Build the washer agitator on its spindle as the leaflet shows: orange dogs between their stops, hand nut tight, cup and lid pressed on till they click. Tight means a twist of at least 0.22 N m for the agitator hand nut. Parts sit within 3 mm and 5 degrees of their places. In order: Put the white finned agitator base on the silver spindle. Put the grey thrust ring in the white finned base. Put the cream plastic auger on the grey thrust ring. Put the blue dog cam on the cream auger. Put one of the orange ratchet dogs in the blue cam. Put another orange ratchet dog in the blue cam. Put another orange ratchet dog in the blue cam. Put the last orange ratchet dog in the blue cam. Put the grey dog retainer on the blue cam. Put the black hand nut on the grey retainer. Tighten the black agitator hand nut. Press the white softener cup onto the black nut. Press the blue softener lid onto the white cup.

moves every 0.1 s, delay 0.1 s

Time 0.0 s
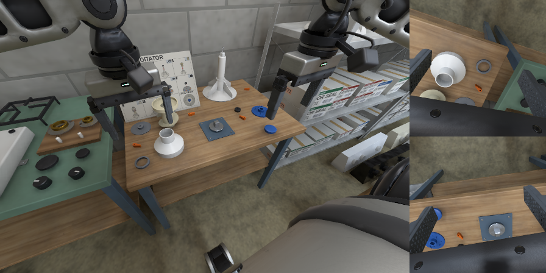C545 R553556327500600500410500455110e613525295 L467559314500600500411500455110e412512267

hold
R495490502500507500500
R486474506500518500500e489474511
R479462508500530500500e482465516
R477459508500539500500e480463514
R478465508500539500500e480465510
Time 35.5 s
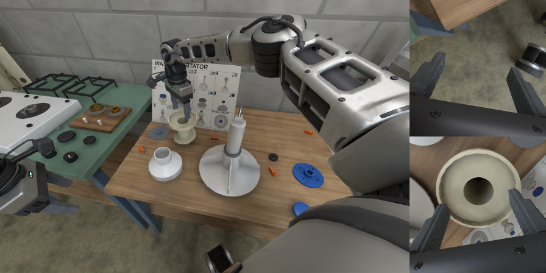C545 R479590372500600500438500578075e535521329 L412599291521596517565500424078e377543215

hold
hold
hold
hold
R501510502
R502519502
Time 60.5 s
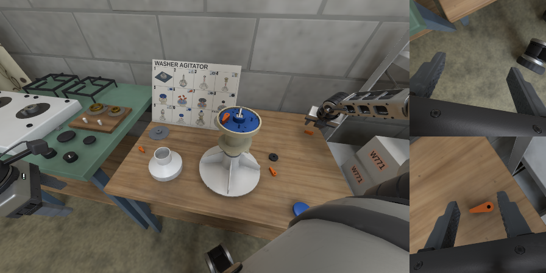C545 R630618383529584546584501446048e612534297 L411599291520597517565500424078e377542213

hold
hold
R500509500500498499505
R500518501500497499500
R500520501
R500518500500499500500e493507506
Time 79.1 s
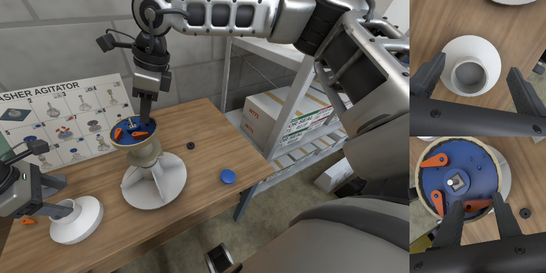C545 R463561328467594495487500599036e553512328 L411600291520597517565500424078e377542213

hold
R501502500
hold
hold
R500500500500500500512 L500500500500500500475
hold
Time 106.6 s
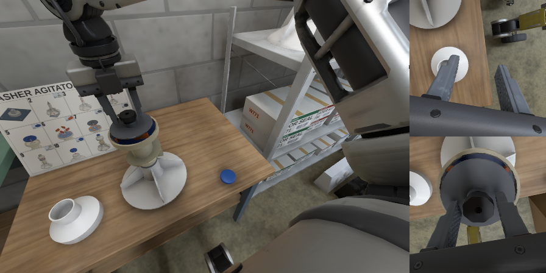C545 R456557321499600501585500552044e527491315 L420553272534594503510500400046e376524207

R500500500500443500500
R500500500500443500500e501509506
R500501500500444500500
R500501500500444500500
R500500500499444500500
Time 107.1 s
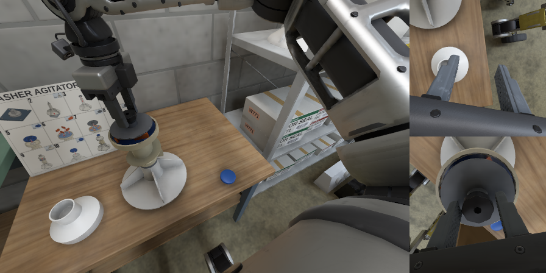C545 R456557321499600500507500600044e528497319 L420553272534594503510500400046e376524207

R500500500500444500500
R500500500500444500500
R500500500500444500500e499507503
R500500500500444500500
R500500500500443500500
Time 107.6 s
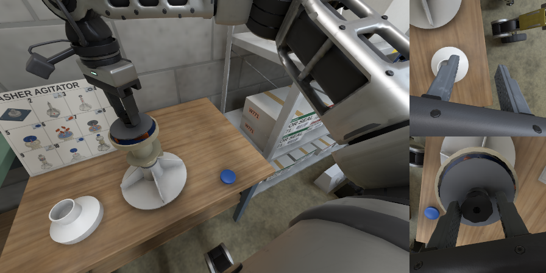C545 R456558321500600499411500546044e528504322 L420553272534594503510500400046e376524206

R500501500500443500500
R500500500500444500500
R500500500500444500500e499505501
R500500500500444500500
R500500500500448500500
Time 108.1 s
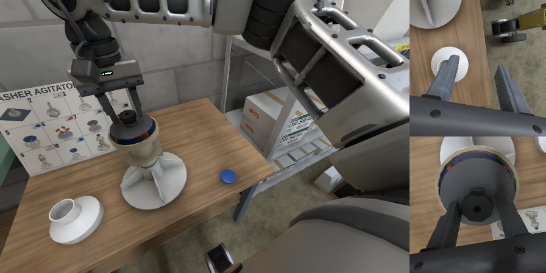C545 R456557322500600500416500445044e528508324 L420553272534594503510500400046e376524207

R500500500500467500500
hold
hold
R500500499500500500500
R500500500500500500460
R500500500500500500460
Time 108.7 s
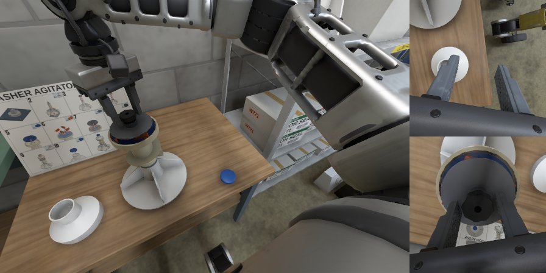C545 R456557321500600500444500417044e527510324 L420552272534594503510500400046e376524207

R500500500500500500460
R500500500500500500490
R500500500500504500490
R500500500500524500490
R500500500500545500500
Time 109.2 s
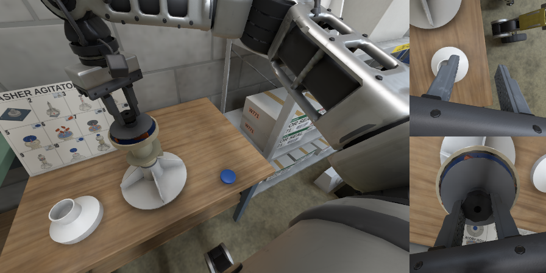C545 R456557321500600500443500418032e527509324 L420552272534594503510500400046e376524207

R500500500500554500500e499490497
R500500500500556500500
R500500499500556500500
R499500499500556500500
R499500499500556500500
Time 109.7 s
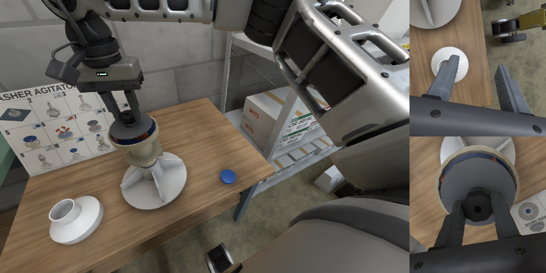C545 R456557321500600500400500499032e528506323 L420553272534594503510500400046e376524207

R499500500500557500500e500490496
R500500500500557500500
R500500500500556500500
R500500500500556500500
R499500500500556501500e500488494
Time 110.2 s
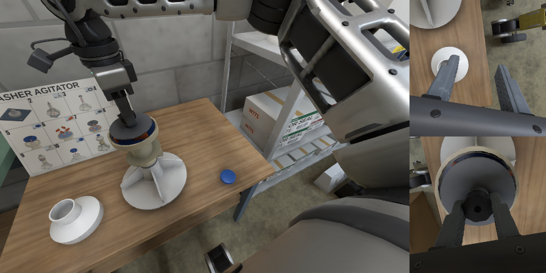C545 R456558321500600500450500587032e528501321 L420553272534594503510500400046e376524207

R499500500500556500500
R499500500500557500500
R499501500500557501500
R500501500500556501500
R500501500500556500500e498487491
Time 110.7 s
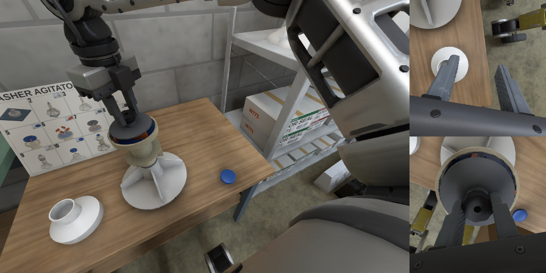C545 R456557321500600500552500586032e527495318 L420553272534594503510500400046e376524207

R499501501500556500500
R499500501500556500500
R500500501500557500500
R500501500501557500500
R500501500501556500500
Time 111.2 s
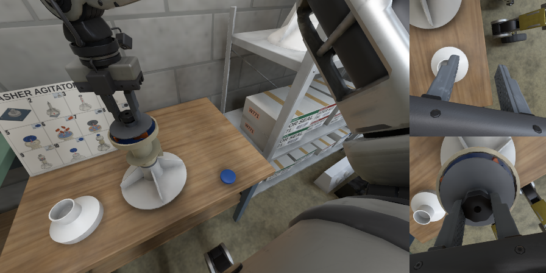C545 R456557321500600500600500497032e526489313 L420552272534594503510500400046e376524207

R500500501500556500500e494486486
R500500501500556500500
R500501501501556500500
R500501500501553500500
R500500501500533500500
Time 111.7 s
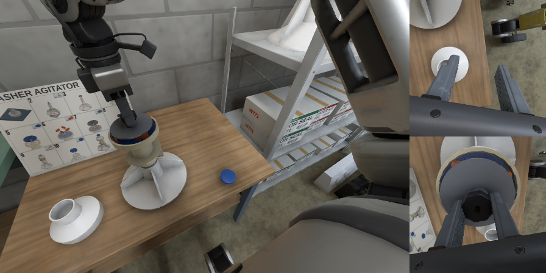C545 R456558321500600500547500412032e523482306 L420553272534594503510500400046e376524207

R500500501500512500500
hold
hold
R500500500500499500512
hold
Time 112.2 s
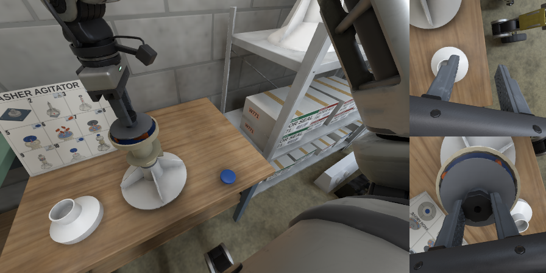C545 R456558321500600500519500402032e522481304 L420553272534594503510500400046e376524207

hold
hold
R500500500500496500500
R500500500500477500500
R500500500500456500500
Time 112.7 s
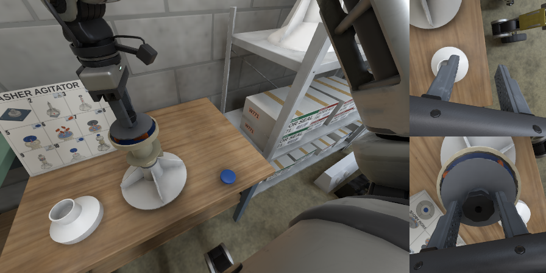C545 R456558321500600500526500403044e522481304 L420553272534594503510500400046e376524207

R500501501500446500500
R500501500500444500500
R500500500500444500500
R500500500500444500500
R500500500500444500500
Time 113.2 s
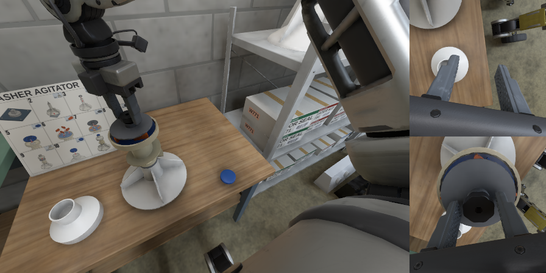C545 R456558321500600500596500471044e525487311 L420553272534594503510500400046e376524207

R500500500500444500500e504510509
R500500500500443500500
R500500500500443501500
R500500500500444500500
R500500500500444500500
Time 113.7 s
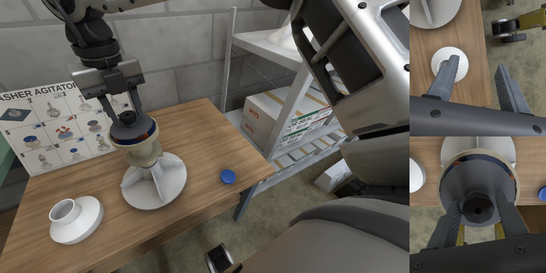C545 R456558321499600500572500569044e527493317 L420553272534594503510500400046e376524206

R500500500500444500500e501510506
R500500500500444500500
R500500499500444500500
R500500500500444500500
R500501500500444500500e499508504
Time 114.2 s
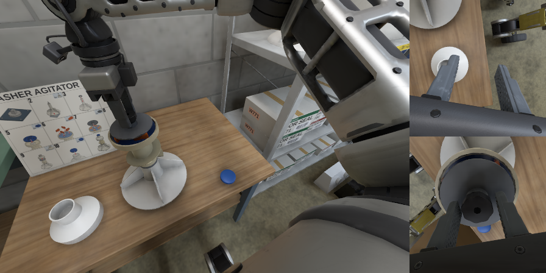C545 R456558321499600500475500597044e528500320 L420553272534594503510500400046e376524207

R500501500500444500500
R500500500500444500500
R500500500500444500500
R500500500500443500500
R500500500500443499500
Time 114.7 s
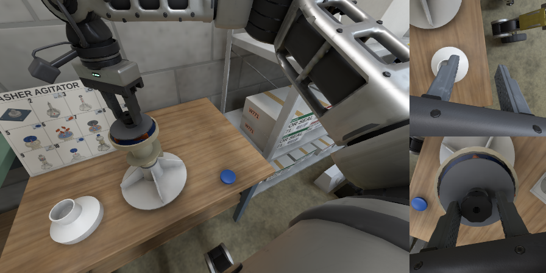C545 R456558321500600500404500526044e528505323 L420553272534594503510500400046e376524206

R500500500500444499500e498505501
R500500500500444500500
R500500500500444500500
R500500500500448500500
R500500500500467500500
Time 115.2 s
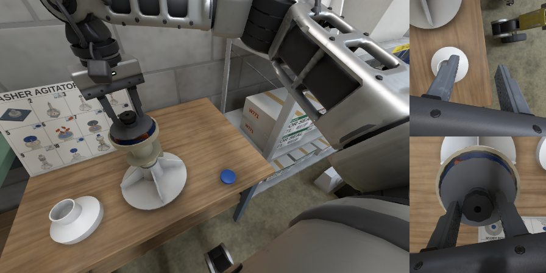C545 R456558321501600500429500429044e527509324 L420553272534594503510500400046e376524206

R500500500500488500500
hold
hold
R500500500500500500460
R500500500500500500460
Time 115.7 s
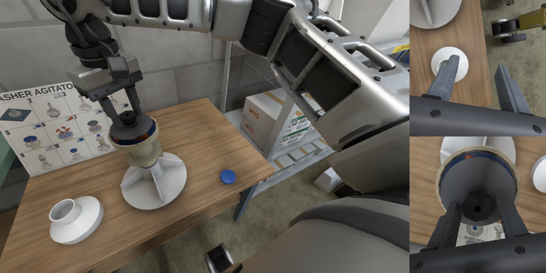C545 R456558321500600500444500417042e527510324 L420553272534594503510500400046e376524206

R500500500500500500467
hold
R500500500500504500500
R500500500500524500500
R500500500500545500500e500491497
R500500500500554500500
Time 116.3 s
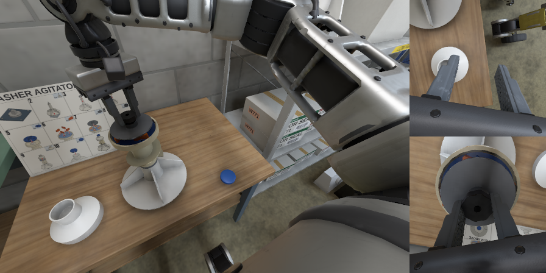C545 R456558321500600500433500426032e527510324 L420553272534594503510500400046e376524206

R500500499500556500500 L500500500
R500500499500556500500
R500500500500556500500
R500500500499557500500
R499500500500557500500e501490496
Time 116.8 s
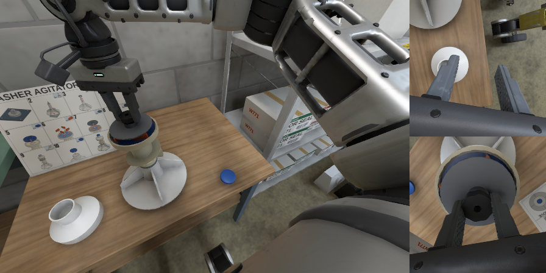C545 R456558321500600500402501520032e528506323 L420553272534594503510500400046e376524207

R499500500500556500500
R499501500500556501500
R499501500500556501500
R499501500500556501500e501487494
R499501500500557501500
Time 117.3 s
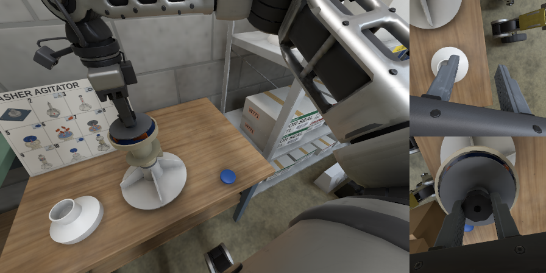C545 R456558321500600499469501595032e528501321 L420553272534594503510500400046e376524207

R499501500500557500500
R499501500501556500500
R499501501501556500500
R500501501501556500500
R500501501501557500500
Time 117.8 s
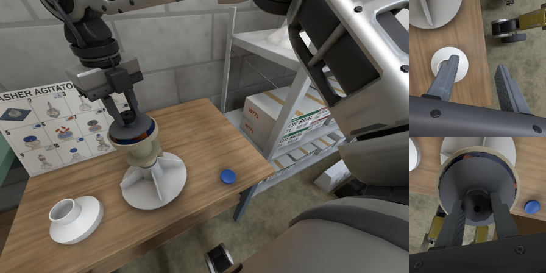C545 R456558321500600500560500580032e527495317 L420553272534594503510500400046e376524207

R500501501501557500500e497486489
R500501501501556500500
R500501501501556500500
R500501501501556500500
R500501501500556500500
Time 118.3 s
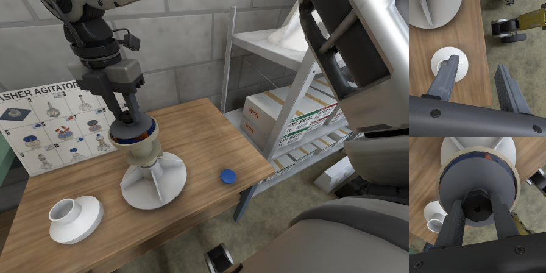C545 R456558321500600500597500477032e526488312 L420552272534594503510500400046e376524207

R500501501500557500500
R500501501500557500500e492486484
R500501500500552500500
R500501500500532499500
R500501500500512500500
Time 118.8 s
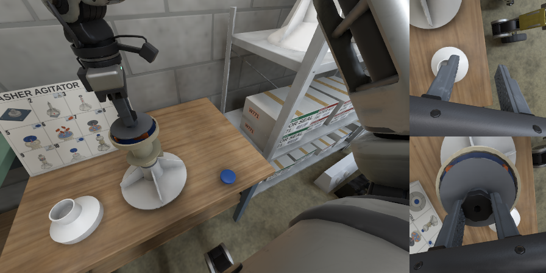C545 R456558321500600500529500404032e523481305 L420553272534594503510500400046e376524207

R500500501500502500500
hold
hold
R500501500500500500512
hold
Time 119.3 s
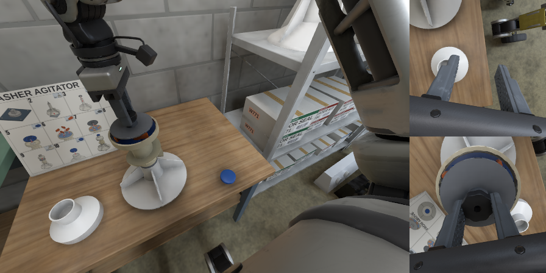C545 R456558321500600500519500402032e522481304 L420553272534594503510500400046e376524207

hold
hold
R500499500500496500500
R500499500500476500500
R500500500500455500500
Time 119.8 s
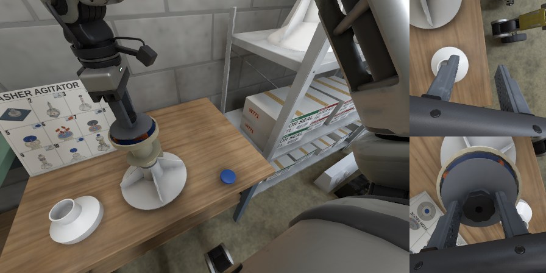C545 R456558321500600500521500402044e522481304 L420553272534594503510500400046e376524207

R500501500500446500500
R500500500500444500500
R500500500500444500500
R500500500500444500500
R500500500500444500500
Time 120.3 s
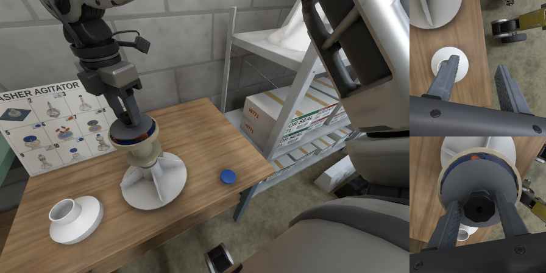C545 R456558321500600500592500461044e525487312 L420553272534594503510500400046e376524207

R500500500500444500500
R500501500500443500500e503510508
R500500500500443501500
R500500499500444501500
R500500500500444500500
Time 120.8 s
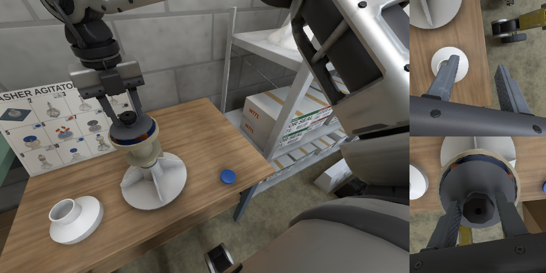C545 R456558321499600500579500561044e527494317 L420553272534594503510500400046e376524207

R500500500500444500500
R500500500500444500500
R500500500500444500500e500508504
R500500500500444500500
R500500500500444500500
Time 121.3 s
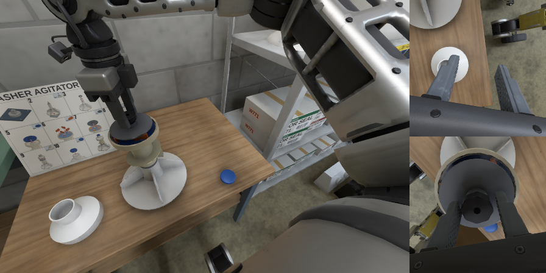C545 R456558321499600500486500599044e528500321 L420553272534594503510500400046e376524206

R500501500500444500500
R500500500500444500500
R500500500500444500500
R500500500500444500500e498506502
R500500500500443500500
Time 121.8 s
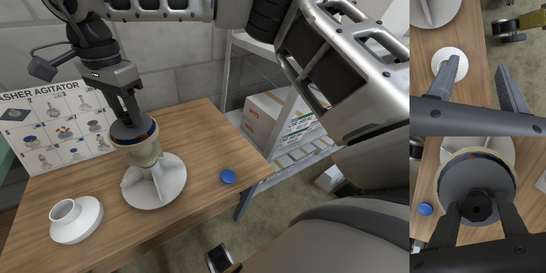C545 R456558321500600499407500536044e528506323 L420553272534594503510500400046e376524207

R500500499500443500500
R500501500500444500500
R500500500500444500500
R500500500500448500500e499504501
R500500500500467500500
